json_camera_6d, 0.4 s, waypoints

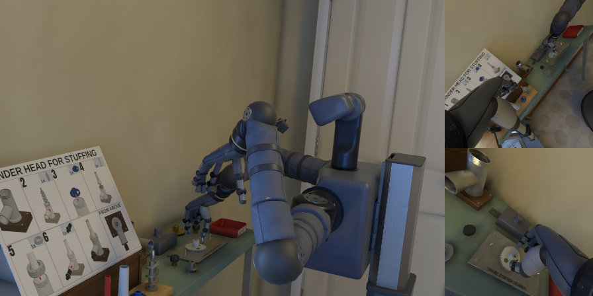R -83 265 1774, -6 98 19, -91 -14 40, 19, tips 15 23 124, 15 70 126, 7 44 74, -10 41 64, -22 39 59. L 4 106 1321, -7 98 19, 71 18 -68, 96, tips 15 12 123, 21 -106 124, 4 -106 125, -13 -107 122, -28 -104 102. Base. Camera 669, 7 -98 -19
{"right": {"position": [-0.083, 0.265, 1.774], "rotation": [-0.418, 0.145, -0.897, -0.906, -0.137, 0.400], "gripper": 0.019, "thumb": [0.015, 0.023, 0.124], "index": [0.015, 0.070, 0.126], "middle": [0.007, 0.044, 0.074], "ring": [-0.010, 0.041, 0.064], "little": [-0.022, 0.039, 0.059]}, "left": {"position": [0.004, 0.106, 1.321], "rotation": [0.702, -0.089, 0.707, 0.709, 0.180, -0.682], "gripper": 0.096, "thumb": [0.015, 0.012, 0.123], "index": [0.021, -0.106, 0.124], "middle": [0.004, -0.106, 0.125], "ring": [-0.013, -0.107, 0.122], "little": [-0.028, -0.104, 0.102]}, "base": [0.000, 0.000, 0.000]}

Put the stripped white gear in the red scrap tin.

{"right": {"position": [-0.083, 0.263, 1.786], "rotation": [-0.414, 0.136, -0.900, -0.908, -0.137, 0.397], "gripper": 0.019, "thumb": [0.015, 0.022, 0.124], "index": [0.015, 0.070, 0.126], "middle": [0.007, 0.044, 0.074], "ring": [-0.010, 0.040, 0.066], "little": [-0.021, 0.039, 0.059]}, "left": {"position": [0.004, 0.106, 1.321], "rotation": [0.702, -0.088, 0.707, 0.709, 0.180, -0.682], "gripper": 0.096, "thumb": [0.015, 0.012, 0.123], "index": [0.021, -0.106, 0.124], "middle": [0.004, -0.106, 0.125], "ring": [-0.013, -0.107, 0.122], "little": [-0.028, -0.104, 0.102]}, "base": [0.000, 0.000, 0.001]}
